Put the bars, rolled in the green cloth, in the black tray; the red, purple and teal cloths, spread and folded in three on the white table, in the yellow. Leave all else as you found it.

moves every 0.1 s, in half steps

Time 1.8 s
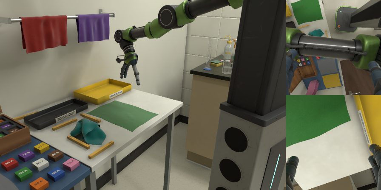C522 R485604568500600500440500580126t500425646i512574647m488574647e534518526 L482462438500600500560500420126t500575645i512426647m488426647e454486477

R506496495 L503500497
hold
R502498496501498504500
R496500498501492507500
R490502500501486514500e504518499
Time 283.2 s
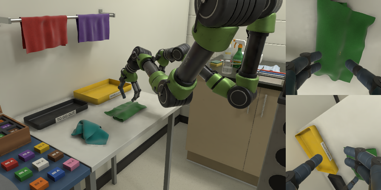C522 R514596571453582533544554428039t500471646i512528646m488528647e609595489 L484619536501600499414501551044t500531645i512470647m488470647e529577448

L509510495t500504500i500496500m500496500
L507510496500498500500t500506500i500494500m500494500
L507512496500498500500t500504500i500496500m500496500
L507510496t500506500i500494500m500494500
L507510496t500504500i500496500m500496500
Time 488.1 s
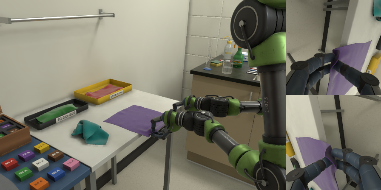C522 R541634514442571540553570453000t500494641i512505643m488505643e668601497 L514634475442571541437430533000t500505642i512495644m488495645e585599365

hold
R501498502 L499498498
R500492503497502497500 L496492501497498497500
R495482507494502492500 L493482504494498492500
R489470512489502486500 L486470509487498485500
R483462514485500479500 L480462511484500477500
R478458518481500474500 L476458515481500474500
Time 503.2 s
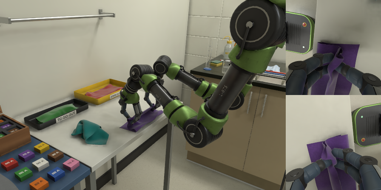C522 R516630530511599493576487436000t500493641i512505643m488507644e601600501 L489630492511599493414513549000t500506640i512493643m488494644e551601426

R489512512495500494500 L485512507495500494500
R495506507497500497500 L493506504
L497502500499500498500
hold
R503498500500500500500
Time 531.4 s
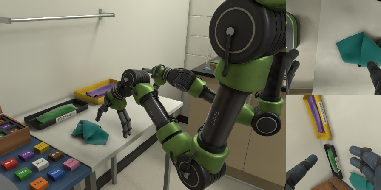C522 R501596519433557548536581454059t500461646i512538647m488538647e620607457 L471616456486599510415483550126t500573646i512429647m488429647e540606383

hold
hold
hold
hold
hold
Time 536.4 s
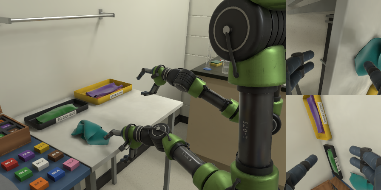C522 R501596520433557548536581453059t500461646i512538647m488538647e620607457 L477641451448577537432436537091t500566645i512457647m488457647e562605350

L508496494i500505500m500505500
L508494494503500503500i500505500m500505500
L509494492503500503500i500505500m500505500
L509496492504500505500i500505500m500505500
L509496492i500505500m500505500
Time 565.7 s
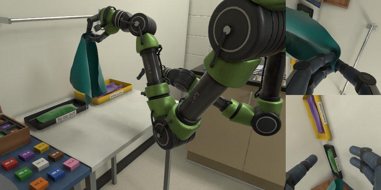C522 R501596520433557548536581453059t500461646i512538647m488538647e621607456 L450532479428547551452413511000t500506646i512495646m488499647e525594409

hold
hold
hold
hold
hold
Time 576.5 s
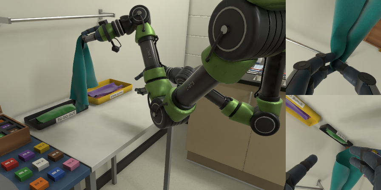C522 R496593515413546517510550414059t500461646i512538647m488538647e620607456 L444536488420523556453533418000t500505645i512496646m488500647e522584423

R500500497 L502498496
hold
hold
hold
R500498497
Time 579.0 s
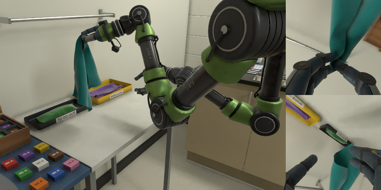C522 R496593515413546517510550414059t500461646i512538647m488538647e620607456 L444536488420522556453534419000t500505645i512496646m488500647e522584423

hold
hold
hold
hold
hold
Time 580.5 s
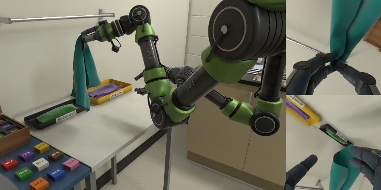C522 R496593515413546517510550414059t500461646i512538647m488538647e620607456 L444536488420522556453534419000t500505645i512496646m488500647e522584423

hold
hold
hold
hold
hold
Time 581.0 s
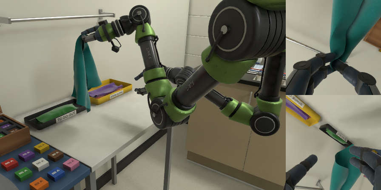C522 R496593515413546517510550414059t500461646i512538647m488538647e620607456 L444536488420522556453534419000t500505645i512496646m488500647e522584423

hold
R500498497493500504500 L502498499511498494500
R499498496488500507500 L500500500521496488500
R498496494485502510500 L500500503529494484500
R496496493485502510500 L498500504532492482500
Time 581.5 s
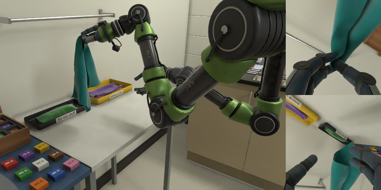C522 R496593514411544514508545411059t500461646i512538647m488538647e620607456 L444536488420521556456544421000t500505645i512496646m488500647e522583423

R496496493483500511500 L498500504533492481500
R498498494483500511500 L498500504535492479500
R498498494485500510500 L500502503538492480500
R498498494485500510500 L500500503538492480500
R498496494485500510500 L500500503539492478500
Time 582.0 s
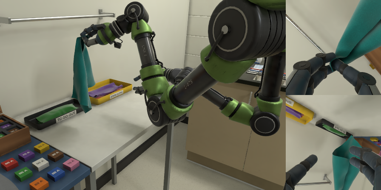C522 R495593513408538510505534406059t500461646i512538647m488538647e620607456 L443536490419518556469569434000t500505645i512496646m488500647e520582424

R498496494485500510500 L497500503539494478500
R496496493485500510500 L497500503539494478500
R496498493486500511500 L498500504538494477500
R498498494488500510500 L500500503538494477500
R498498494486500509500 L498500504538494477500
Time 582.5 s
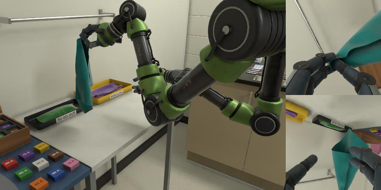C522 R494592512405532506502524403059t500461646i512538647m488538647e620607456 L443536491419515557486589456000t500504645i512496646m488500647e517581423

R498496494486500509500 L498500504539494478500
R498496494486500509500 L498502504539494478500
R498496494489500509500 L500502503539494478500
R498498494489500509500 L500500503536496478500
R498498494488500507500 L500498503535496479500
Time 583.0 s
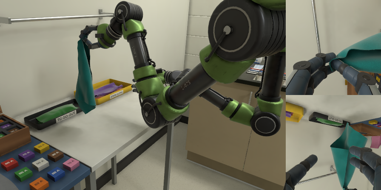C522 R493592511404526503501515401059t500461646i512538647m488538647e621607456 L442537492419512557503599483000t500504645i512496646m488500647e516582421

R499498496489500506500 L500498503533496481500
R499498496489500506500 L500500503532496482500
R499498496491500508500 L498500501532498482500
R499498496492502506500 L500500500530498483500
R499498496492502506500 L500500500529498484500
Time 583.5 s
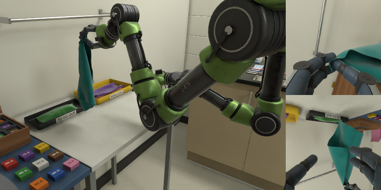C522 R492592511402521501500507400059t500461646i512538647m488538647e621607456 L442537493419510557517598508000t500504645i512496646m488500647e514583419

R499498496493500504500 L501500502525498487500
R499498496493500504500 L500500503524498488500
R499496496495500504500 L501500502520498489500
R500498497495500504500 L500500500518498490500
R500498497 L502498499516500492500
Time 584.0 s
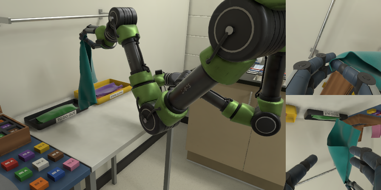C522 R492591510402519501500502400059t500461646i512538647m488538647e621607456 L441537494418508557526593524000t500504645i512496646m488500647e514585417

R500498497497500503500 L500498500513500494500
L502498499509500495500
R500498497498500501500
L502498499503500497500
hold
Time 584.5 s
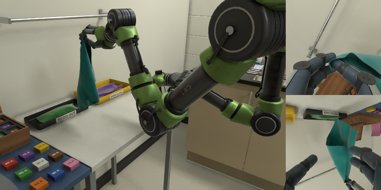C522 R492591510402518500500500400059t500461646i512538647m488538647e621607456 L441537494418507557529591530000t500504645i512496646m488500647e514586416

hold
hold
hold
hold
hold
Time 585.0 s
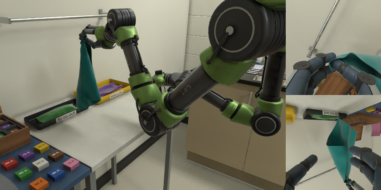C522 R492591510402518500500500400059t500461646i512538647m488538647e621607456 L441537494418507557530590531000t500504645i512496646m488500647e514585416

hold
hold
hold
hold
hold
hold
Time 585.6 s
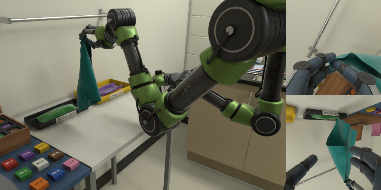C522 R492591510402518500500500400059t500461646i512538647m488538647e621607456 L441537495419507557530590531000t500504645i512496646m488500647e514585416

hold
hold
hold
hold
hold
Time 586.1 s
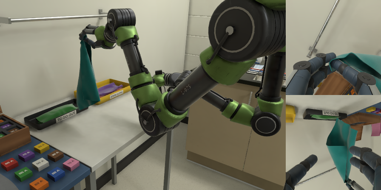C522 R492591510402518500500500400059t500461646i512538647m488538647e621607456 L441537495419507557530590531000t500504645i512496646m488500647e514585416

hold
hold
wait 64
R500498497498500501500
R500498497497500503500
R497498497493500504500
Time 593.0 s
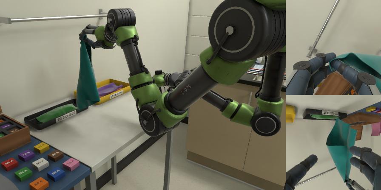C522 R492591510401517500500499400059t500461646i512538647m488538647e621607456 L441537495419507557530590531000t500504645i512496646m488500647e514585416

R495498497491500505500
R491498495487500506500
R489500493484500508500m500499500
R488500492480502511500
R485498491476502512500
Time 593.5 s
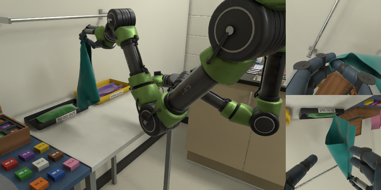C522 R489591509401512499500489401059t500461646i512538647m488538647e620607456 L441537495419507557530590531000t500504645i512496646m488500647e514585416

R484498490473502514500
R481498490471500516500t500501500i500499500
R480498488470500517500
R480496488467500517500
R477498488466502518500
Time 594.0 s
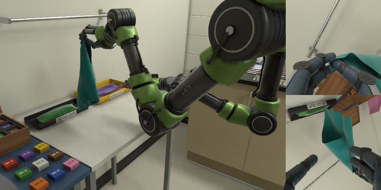C522 R485590507400500498502467406058t500462646i512537647m488537647e618607457 L441537495419507557530590531000t500504645i512496646m488500647e514585416

R477498488464502516500
R476498486464502519500
R476498486461502519500
R475498485461502519500
R473498486461500519500t500501500i500499500m500499500
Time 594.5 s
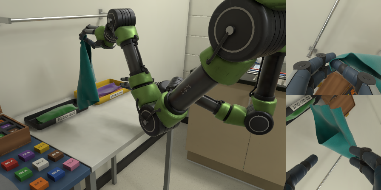C522 R479590505401486502506442418058t500462646i512537647m488537647e615607459 L441537494418507557530590531000t500504645i512496646m488500647e514585416

R473498486462500520500
R473498486461500522500
R475496485460502520500
R475496485461502519500
R475498485461502519500
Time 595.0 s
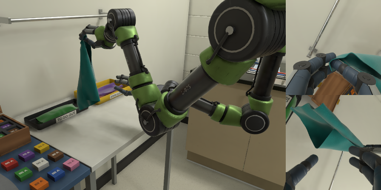C522 R473589502404472510516423439057t500463646i512536647m488537647e611607460 L441537495418507557530590531000t500504645i512496646m488500647e514585416

R476498486464502519500
R476498486464500519500
R477496488466500518500t500501500i500499500m500499500
R479498486467500517500
R480498488470502514500
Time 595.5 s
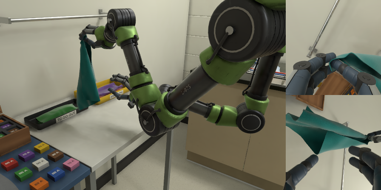C522 R468589500409463519528412461056t500463646i512536647m488536647e606607461 L441537494418507557530590531000t500504645i512496646m488500647e514585416

R481496490473502514500
R483496488475500513500
R486498489476500512500
R487498490479500509500
R489498493484500508500
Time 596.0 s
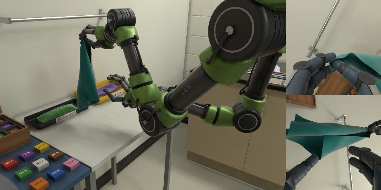C522 R464589498413459528536409479055t500464646i512536647m488536647e603607461 L441537494418507557530590531000t500504645i512496646m488500647e514586416

R491496495486500509500m500499500
R493498495489500506500
hold
hold
hold
R497496500
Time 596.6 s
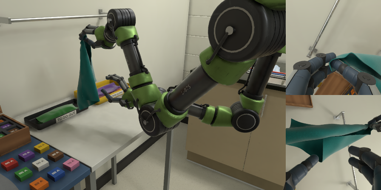C522 R462588497415458531539409485055t500464646i512536647m488535647e601606461 L441537494419507557530590531000t500504645i512496646m488500647e514586416

R493496501
R485492504
R479490506
R472488510
R470490511
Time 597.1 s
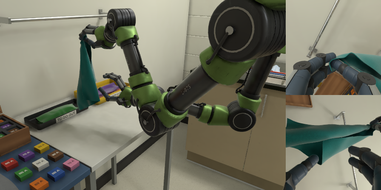C522 R459587498415458531539409485055t500464646i512536647m488535647e597606462 L441537494418507557530590531000t500504645i512496646m488500647e514586416

R469488510
R472490510
R469490510
R470490511
R471490508
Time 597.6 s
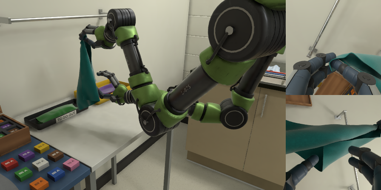C522 R452585501415458531540409485055t500464646i512536647m488535647e590604464 L441537494418507557530590531000t500504645i512496646m488500647e514586416

R475490507
R485488504
R494486502
R500482500
R502476499
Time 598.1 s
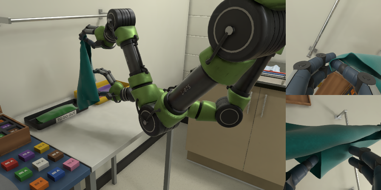C522 R448583502415458531539409485055t500464646i512536647m488535647e586603465 L441537494419507557530590531000t500504645i512496646m488500647e514586416

R503474497
R503474497
R505476496
R507476496
R509478495498500501500
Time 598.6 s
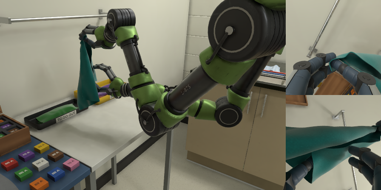C522 R448578502415458531539409485055t500464646i512536647m488535647e586603465 L441537494419507557530590531000t500504645i512496646m488500647e514586416

R513478494
R515482493
R515486493
R515490493
R513492494
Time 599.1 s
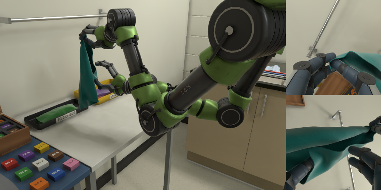C522 R451574501415458531540409486055t500464646i512536647m488535647e588603464 L441537494419507558530590531000t500504645i512496646m488500647e514586416

R512494495
R509494495
hold
hold
hold
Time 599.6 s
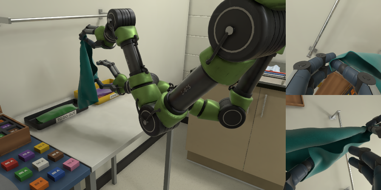C522 R453574500415458531540409486055t500464646i512536647m488535647e589604464 L441537494419507557530590531000t500504645i512496646m488500647e514586416

hold
hold
hold
hold
R506500498
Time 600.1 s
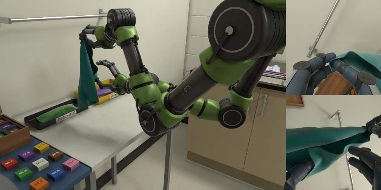C522 R452574500415458531540409486055t500464646i512536647m488535647e589604464 L441537494419507557530590531000t500504645i512496646m488500647e514586416

R510500497
R516500495
R521500494
R525500493
R525502493
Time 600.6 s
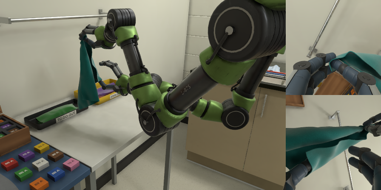C522 R456574499415458531540409486055t500464646i512536647m488535647e592605463 L441537494419507558530590531000t500504645i512496646m488500647e514586416

R521500494
R516500495
hold
hold
hold
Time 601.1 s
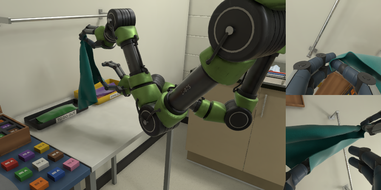C522 R458574499415458531540409486055t500464646i512536647m488535647e595605463 L441537494419507557530590531000t500504645i512496646m488500647e514586416

hold
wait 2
R502500499498500501500t500502500i500498500m500498500
R502502499494498502500t500508498i500494499m500494499
R501504502488494505500t500502500i500498500m500498500
R503504503484492505500t500511498i500491499m500491499
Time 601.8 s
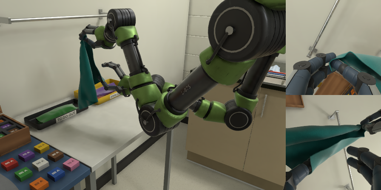C522 R458575499415458531541409489047t500468645i512532646m488532646e595605463 L441537494419507558530590531000t500504645i512496646m488500647e514586416

R502502506481490508500t500502500i500497500m500497500
R503502503478488508500t500505499i500496499m500496499
R501502504475488510500t500513497i500489498m500489498
R503502503475486510500t500503501i500496500m500496500
R503504503476488509500i500497501
